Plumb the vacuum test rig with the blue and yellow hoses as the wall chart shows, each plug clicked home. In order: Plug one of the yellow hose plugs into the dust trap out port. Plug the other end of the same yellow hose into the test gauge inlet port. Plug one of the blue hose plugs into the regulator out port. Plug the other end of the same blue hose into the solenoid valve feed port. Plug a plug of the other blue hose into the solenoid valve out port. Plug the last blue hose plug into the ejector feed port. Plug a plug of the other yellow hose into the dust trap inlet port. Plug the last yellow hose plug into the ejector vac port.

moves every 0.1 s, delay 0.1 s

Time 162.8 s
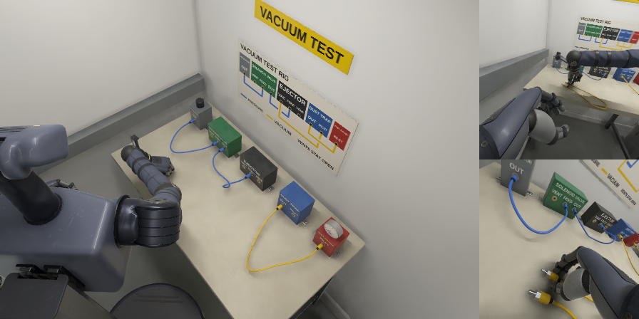C553 R417809468499600505597500525009t515534624i524560625m506558625r490540566l479539559e440744396 L340780415571567480462513408026t515474624i524433625m506433625r490460566l478461560e309758327

Rr500500497l501501497
Ri497487495r500500497l501500497
Rt503524490l500500498
Rr500500497l500500498
R500499500
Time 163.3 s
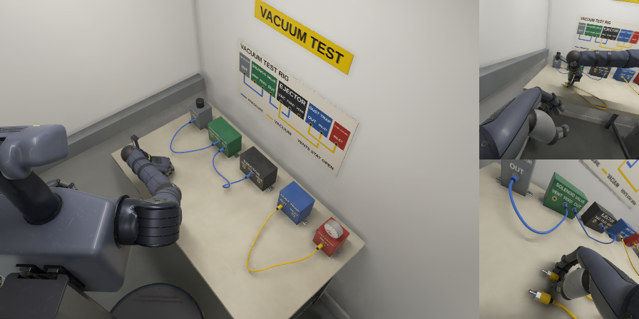C553 R417809468499600505597500525007t514536624i523559626m506558625r491540561l479539555e440744396 L340780415571567480462513408026t515474624i524433625m506433625r490460566l478461560e309758327

R501492499r499500497l500501498e507499502
R504483497501501500500e516500503
R510475493503505503500e526505498
R518471487505509506500r500501498l500501498
R529471479507511508500
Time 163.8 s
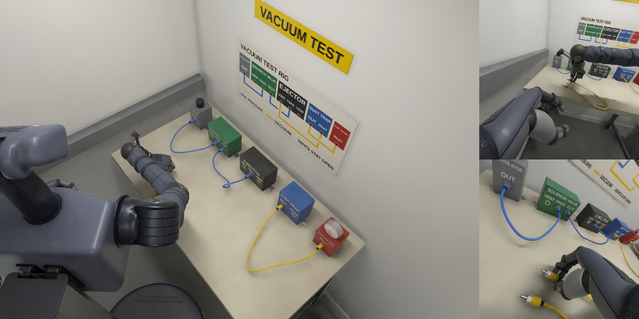C553 R420801466496600509598502520007t514536624i523560626m506558625r490540558l479540552e447744396 L339780415571567480462513408026t515474624i524433625m506433625r490460566l478461560e309758327

R537474473508512509500
R542479470507512510500r500502499l500501500
R544483469506512510500e545512465
R545487468506512510500e543508462
R545490468505512510500e540506459
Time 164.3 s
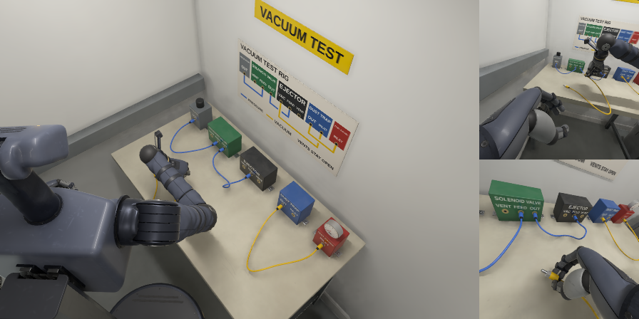C553 R440789451483595524598518500007t514536624i523560626m506558625r490542556l478542551e470753381 L340780415571567480462513409026t515474624i524433625m506433625r490460566l478461560e309758327

R546493467504512510500e537504457
R546495467504512509500e535500455
R546496468504512509500
R546497468503511510500
R545499468502511510500
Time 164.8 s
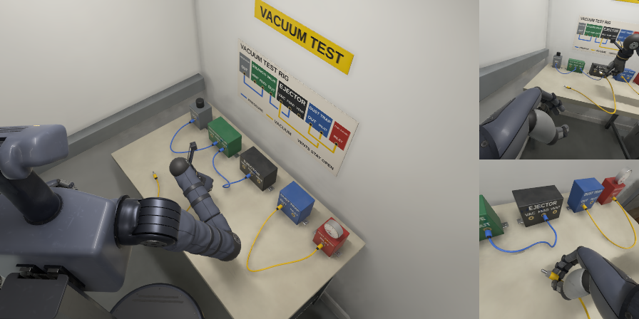C553 R464785434472588537591537481007t514536624i523560626m506558625r490543556l478542551e491754356 L340780415571567480462513409026t515474624i524433625m506433625r490460566l478461560e309758327

R545500468502511510500e526485450
R546501468501510510500
R546502468501510510500
R546503469501510510500
R546504469500510509500
